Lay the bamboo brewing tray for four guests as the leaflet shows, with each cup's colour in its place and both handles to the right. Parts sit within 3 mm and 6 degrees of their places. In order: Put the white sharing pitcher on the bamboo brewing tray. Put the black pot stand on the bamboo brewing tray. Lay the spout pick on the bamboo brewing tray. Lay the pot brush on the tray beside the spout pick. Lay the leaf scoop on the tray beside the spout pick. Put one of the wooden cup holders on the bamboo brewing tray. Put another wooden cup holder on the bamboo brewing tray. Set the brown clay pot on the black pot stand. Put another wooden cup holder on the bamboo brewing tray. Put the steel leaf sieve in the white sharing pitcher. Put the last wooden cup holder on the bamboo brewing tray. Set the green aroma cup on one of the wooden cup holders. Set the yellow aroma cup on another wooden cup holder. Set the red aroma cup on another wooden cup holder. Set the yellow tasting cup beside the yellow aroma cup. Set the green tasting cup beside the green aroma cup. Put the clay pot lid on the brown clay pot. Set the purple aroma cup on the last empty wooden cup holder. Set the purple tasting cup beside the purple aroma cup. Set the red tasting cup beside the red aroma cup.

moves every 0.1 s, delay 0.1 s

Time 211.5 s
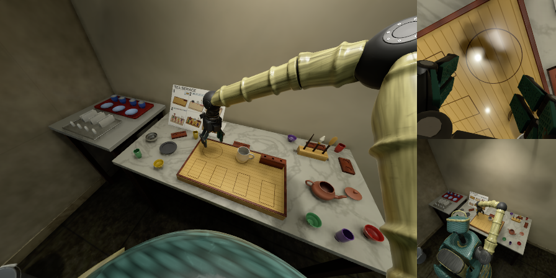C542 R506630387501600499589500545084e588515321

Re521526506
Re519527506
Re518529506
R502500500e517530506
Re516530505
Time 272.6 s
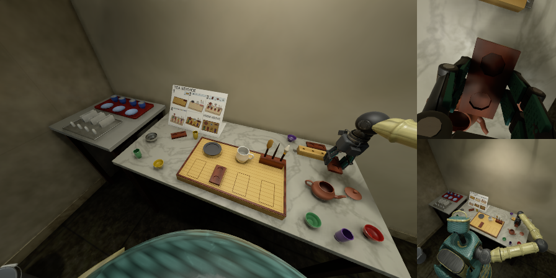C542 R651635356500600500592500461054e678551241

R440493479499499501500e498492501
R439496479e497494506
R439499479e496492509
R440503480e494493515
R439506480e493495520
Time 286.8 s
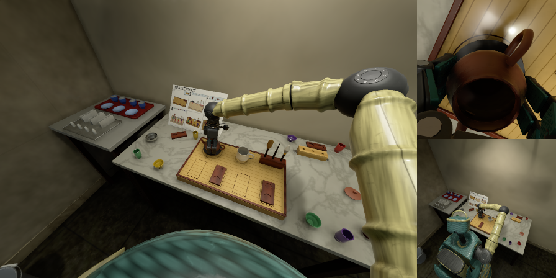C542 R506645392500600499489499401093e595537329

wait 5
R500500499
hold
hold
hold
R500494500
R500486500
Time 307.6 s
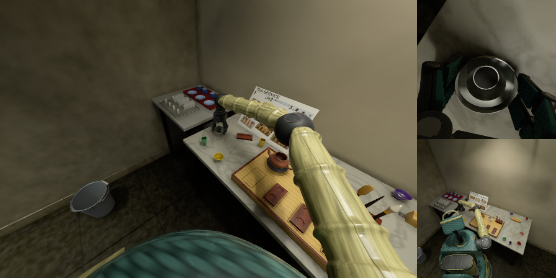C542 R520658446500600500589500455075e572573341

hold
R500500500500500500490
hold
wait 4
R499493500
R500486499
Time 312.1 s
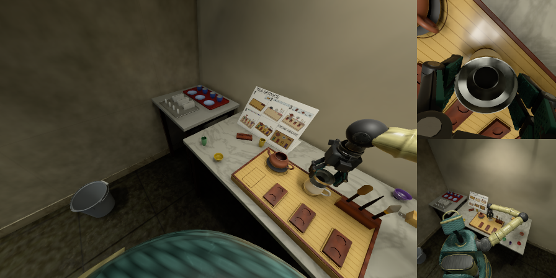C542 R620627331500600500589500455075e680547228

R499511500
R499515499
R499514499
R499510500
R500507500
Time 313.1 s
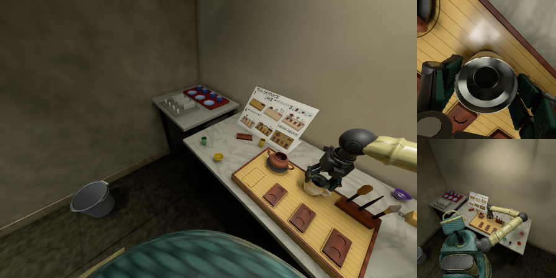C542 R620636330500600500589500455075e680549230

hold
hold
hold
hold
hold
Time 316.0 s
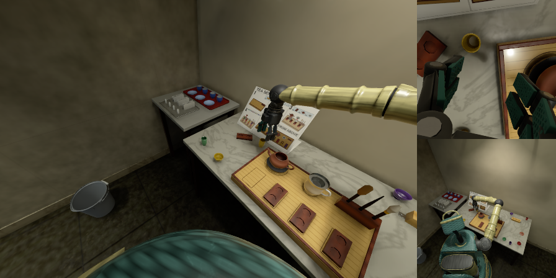C542 R580630403499600498522498402072e639539304

R474527548501518499500e458524539
R475528546501517500500
R480527539502515500500
R485525530502512499500
R490520519502507500500
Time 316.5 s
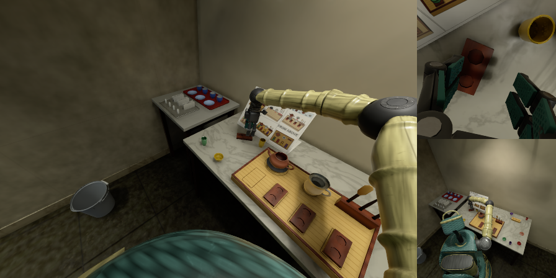C542 R566645428499600498489498401072e615552324

R495516510501503500500e492515506
R500508504
R501503501501501500500
hold
hold
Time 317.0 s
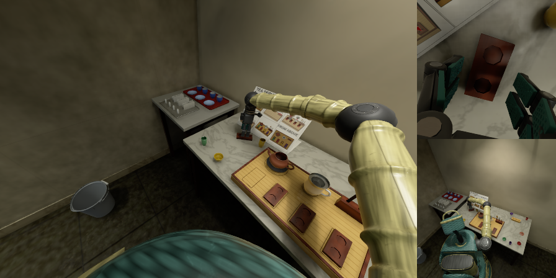C542 R563652434499600499482499402072e609558329

hold
hold
R500500499
R502500499
R502500499
R499500500
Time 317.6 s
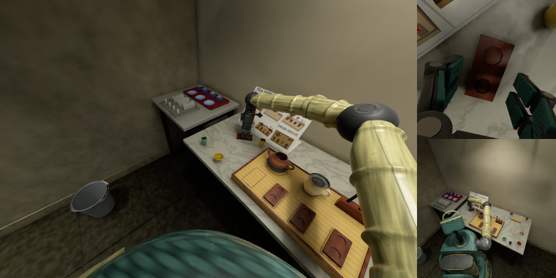C542 R564652434499600499481499402072e610558328

R498500500
hold
R500503500
R500507500
R499512499500501500500
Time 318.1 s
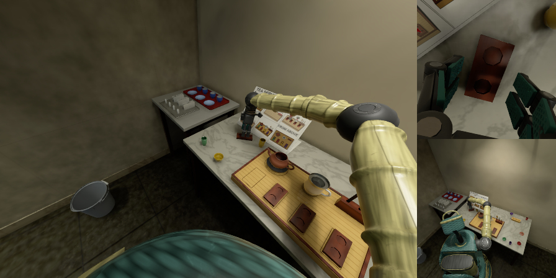C542 R563652434499600499481499402072e610558329

R499515499
R499515500
R500513500
R500508500
R500503500
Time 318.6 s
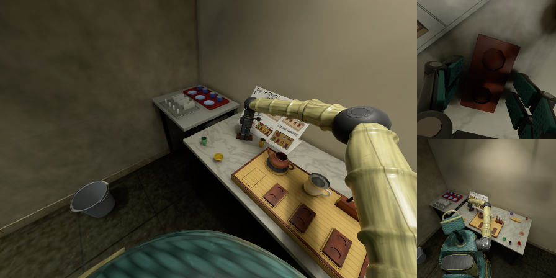C542 R563660433499600499481499402072e609562329

hold
hold
R500500500500500500473
hold
hold
hold
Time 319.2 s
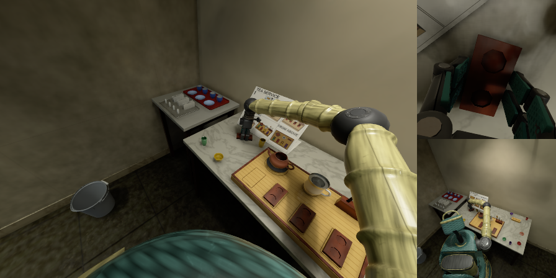C542 R563660434499600499481499402054e609562330

hold
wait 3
R499493500e502499499
R499486498e503495499
R496480490500497499500e508487494
R492477480500494500500e513479490
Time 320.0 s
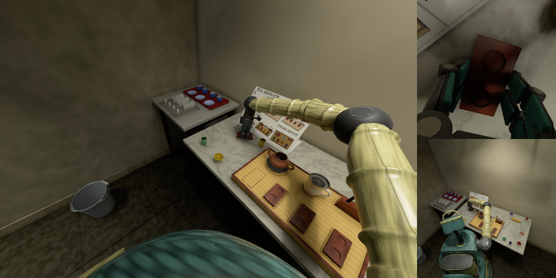C542 R563657433500600499481499402054e609561329

R486477467500490500500e518473486
R482480456499487500500e521473483
R479483450499485500500e522475481
R480486447499485500500e521478481
R483488445499484501500e521480480
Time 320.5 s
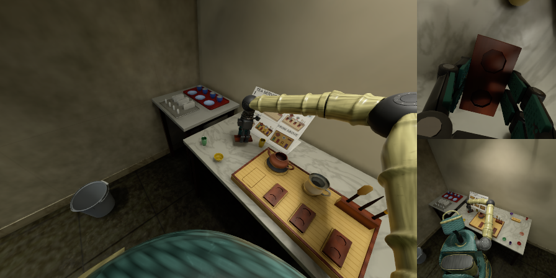C542 R554646411500600501504501400054e620547321

R486489443498483501500e522482479
R492491441498483500500e524484477
R498493441499484500500e525486475
R504495442499484500500e528489472
R509496442499484500500e529493471
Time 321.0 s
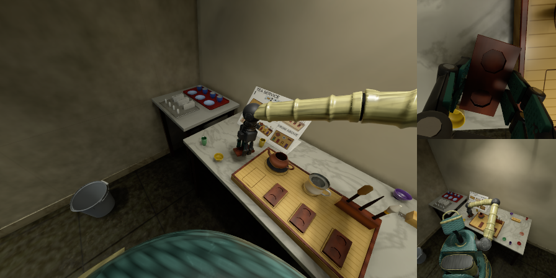C542 R550641379500600501534501406054e633537308

R512499443498484500500e529494470
R514501446498485500500e527496470
R512504454499487500500e523499474
R510507464499490500500e517502481
R506509477499493500500
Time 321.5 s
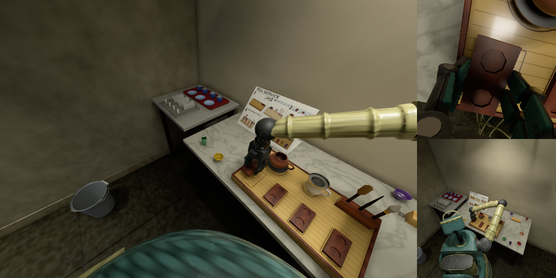C542 R556641351500600501558501419054e647534292

R503509488499496500500
R501506495
hold
R500500500
hold
R499501500
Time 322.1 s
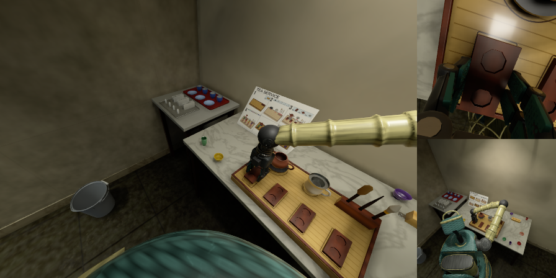C542 R558644346500600499562500422054e651535289

R499505500
R500509500
R500509500
R499508500
R499507500e501505502
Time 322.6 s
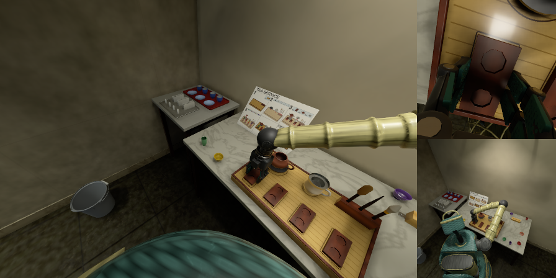C542 R558648346500600499562500422054e650536290

R499506500e501506502
hold
R500500500
hold
hold
R500500500500500500514
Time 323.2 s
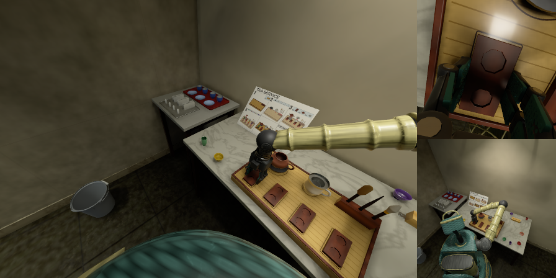C542 R558650346500600499562500422054e650538291

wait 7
R499500500
hold
hold
hold
R499493500
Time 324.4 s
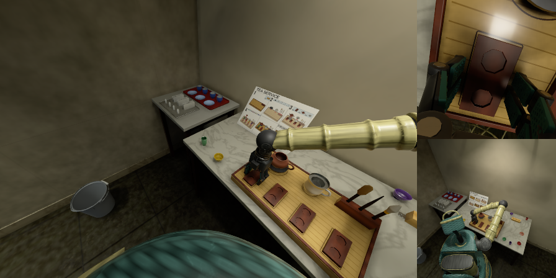C542 R558650346500600499562500422068e650538291

R498486501
R492479508e494491502
R484477517500499500500e487491510
R474479528e476492522
R465482538500499500500e468495531
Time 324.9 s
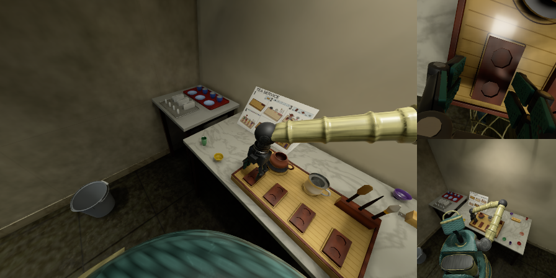C542 R553641352500600500563500422068e644533295

R461486542500499500500e463498535
R460489543500499500488e460501536
R459492544500498500500e459504535
R458494545501498500500e457506534
R457495545501498500500e456508532
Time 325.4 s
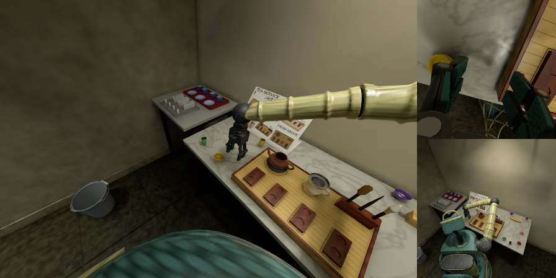C542 R533634373500600498565499424057e627533311

R458498545e455510530
R458500545501499500500e454514529
R459502545501498500500e453515527
R460505544e452516524
R461506542502499501500e453517521
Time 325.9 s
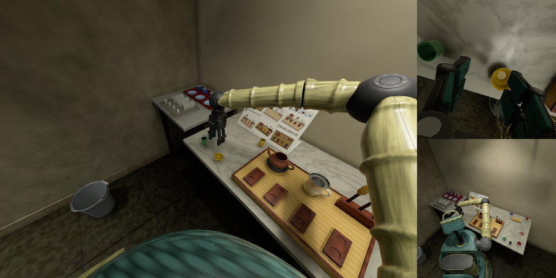C542 R510634398500600498567498426056e601540328

R467508535502499500500e459518517
R475510528502499500500e467517513
R484512518
R493512510
R498507504501500500500
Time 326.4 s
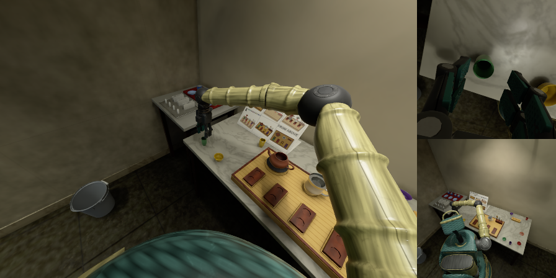C542 R493638415500600499568499427056e580549337

hold
hold
hold
R501506500
R500512499
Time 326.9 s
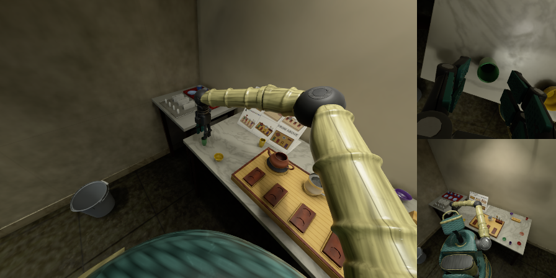C542 R493640416500600499568500427056e578550337

R500519499e501512502
R500524500e500516503
R500523500
R500517500
R500513499
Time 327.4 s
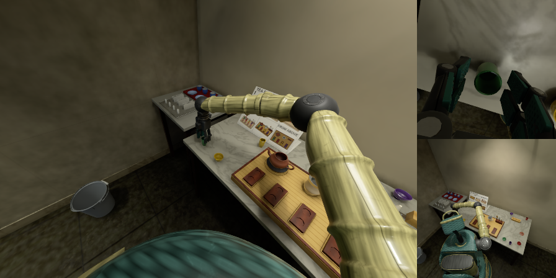C542 R493650415500600499568500427056e578556338

R500510499
R500506500
hold
hold
hold
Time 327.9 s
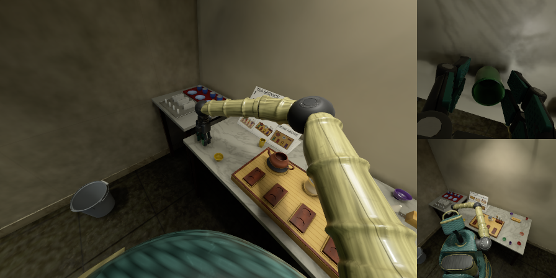C542 R493655415500600499568500427056e577558339

R500500500500500500469
hold
hold
R500499500
hold
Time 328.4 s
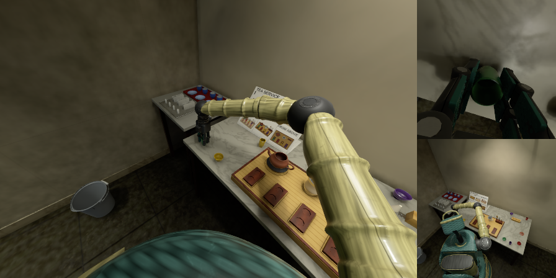C542 R493655415500600499569500427032e577558339

hold
hold
R500500500500500500490
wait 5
R500493500
R502486498e506495498
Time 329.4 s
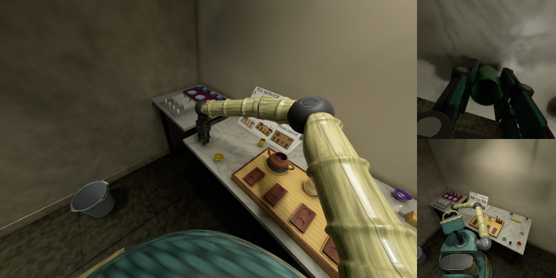C542 R493655415500600499569500427032e577558339

R508479492
R516476484
R528476474e536475486
R537479466e547476481
R542482462e551477477
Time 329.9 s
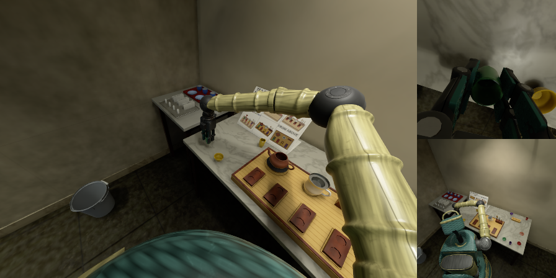C542 R502643407500600500569500427032e588549335

R544485459e551479474
R545488458e550481471
R546489458e548483469
R546491458e547486467
R545493458e547489465
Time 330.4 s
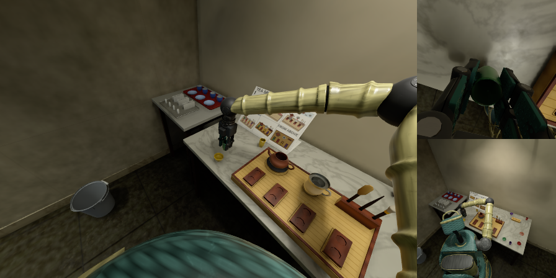C542 R527636385500600501569501427032e616537320

R546496458e545491463
R546498458e544493461
R545500458e542496460
R543502460e539498460
R537505466e532501465
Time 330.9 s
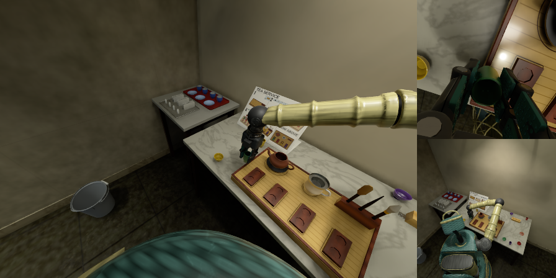C542 R552634362499600500569501427032e641533298

R529508473e524503472
R519510482e515505483
R510510491
R504507497
hold
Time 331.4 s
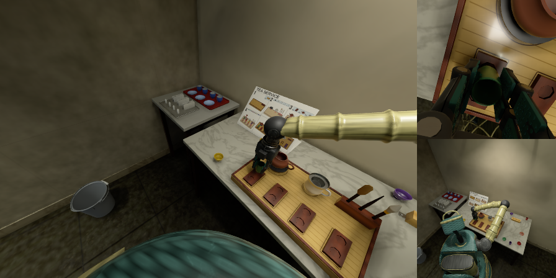C542 R563639351500600499569500427032e653534285

hold
hold
R499503500
R499506500
R499507500
R499506500
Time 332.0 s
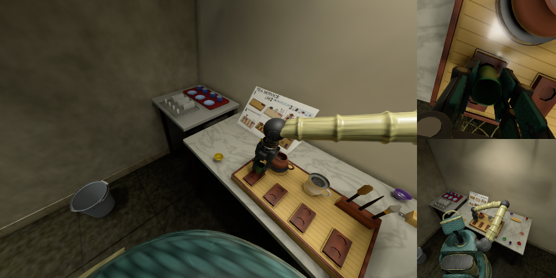C542 R563640351500600499569500427032e653535286

R499505500
R500504500
R500503500
hold
hold
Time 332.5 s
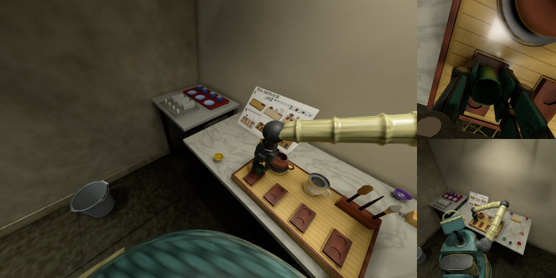C542 R563643351500600499569500427032e653536287

R499500500500500500515
hold
hold
R500500500
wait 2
R500493500e503501497
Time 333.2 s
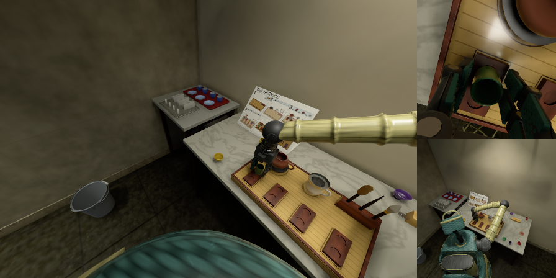C542 R563643351500600499569500427047e652536287

R500485500
R500475500
R501467504500498500500e500485491
R506464517500493500500e499489494
R512467531500488500500e498494499
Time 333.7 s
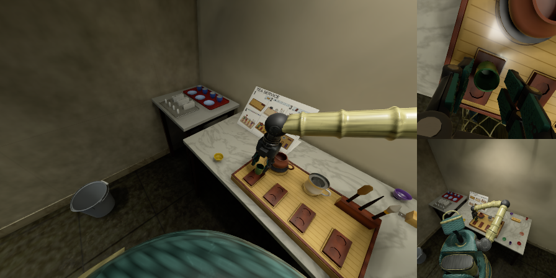C542 R564633352500600500569500428047e653532284

R517472543500483500500e495499506
R519477550500480500509e493504512
R520487553500479500500e491509517
R520497553500478499500e489514522
R520509552501478499500e489519524
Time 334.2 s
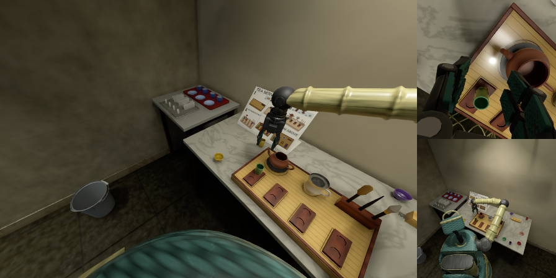C542 R573619376499600499589501454056e650532288

R520519552501479500500e488523525
R519527549501479500500e487527526
R517531544501480499500e487528525
R514531536501484499500e488525521
R510529528502488499500e490522517
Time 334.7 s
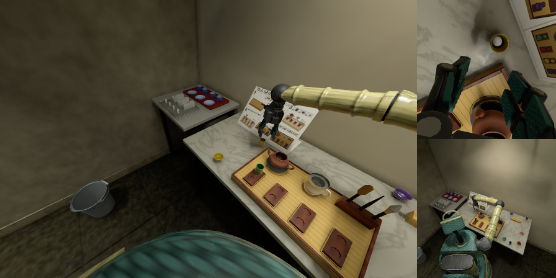C542 R583629403499600498600501493056e643545302

R506523517502493499500
R503516508501496499500
R501509503
R499503501501500500500
R499500500
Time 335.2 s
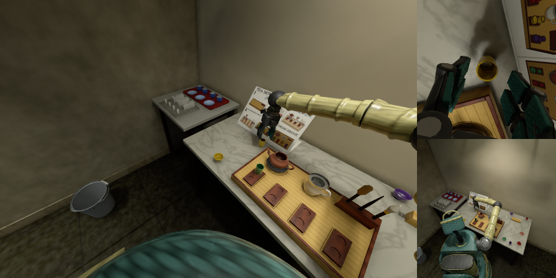C542 R587640411500600499600500506056e640553307

hold
R500501500
R499505501
R499511501
R499519501e499511504
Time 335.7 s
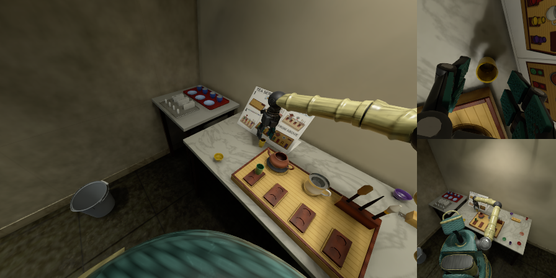C542 R586641412500600500600501506056e640553308

R499525501e499516505
R499523501
R500517500
R500512499
R500510500
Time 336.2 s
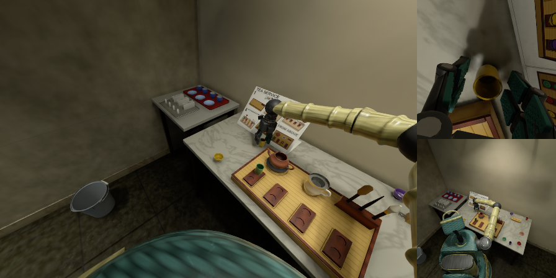C542 R586652412499600499600501506056e639559309

R500506500
hold
hold
hold
R500500501500500500468
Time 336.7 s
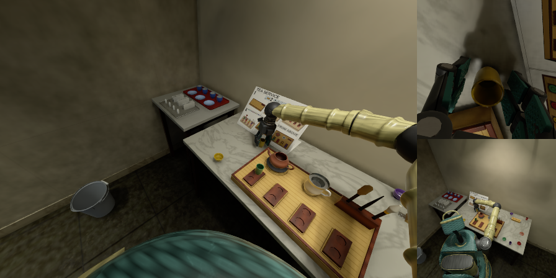C542 R586655412500600500600501506056e639560310

hold
hold
R499499499
hold
hold
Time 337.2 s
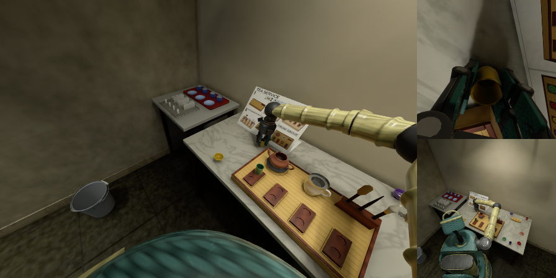C542 R586655412499600500600501506032e639560310

hold
hold
R500494500
R500486500e501494498
R500475498e503489495
R500467495e505484492
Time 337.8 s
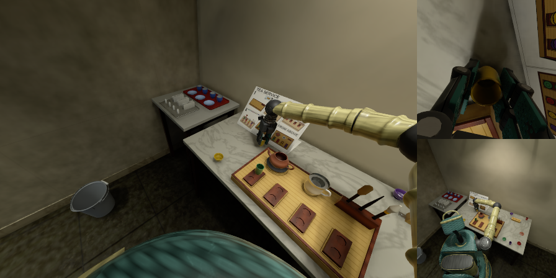C542 R586651412499600500600501506032e639559309

R501459487e509479487
R502454478499501500500e514474479
R504456466499502500500e519473472
R505461457499502500500e523474466
R506468451499502500500e525477462
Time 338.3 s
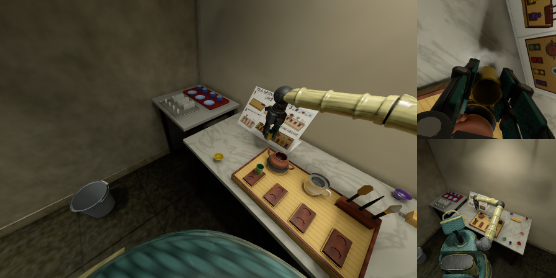C542 R588628400500600500600500504032e646546299

R507474447499503500500e527483459
R507481444e527488457
R507485443499502501500e525490456
R508490441498503501500e524492454
R508493440498503500500e523497454
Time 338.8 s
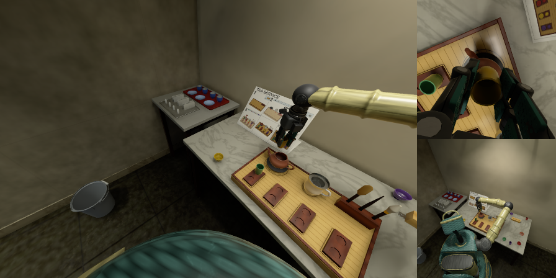C542 R592616370500600501600500499032e660537276

R507498440499503500500e522502454
R507503441499503500500e521505454
R507508441498503500500e520509454
R507512441498503500500e519512453
R507516442499502500500e517515453
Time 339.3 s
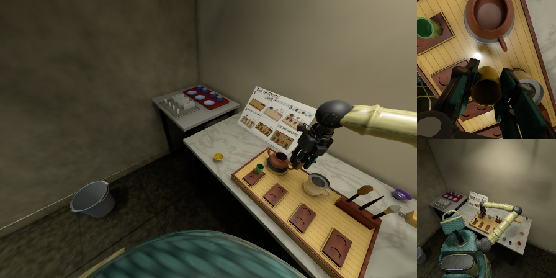C542 R596617337500600500600500493032e673538250

R507520444499502500500e515518454
R506525448499503500500e513522457
R505529453
R504530464499501500500
R502528476499501500500
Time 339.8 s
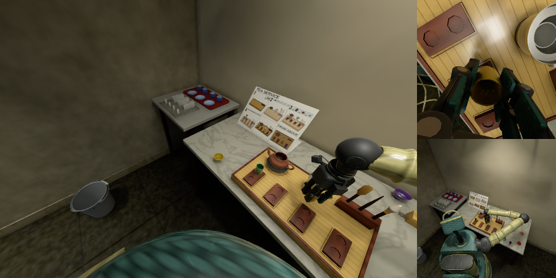C542 R600630309500600500599500489032e681549225

R501523487
R501516494
R500507499
R499502500
hold
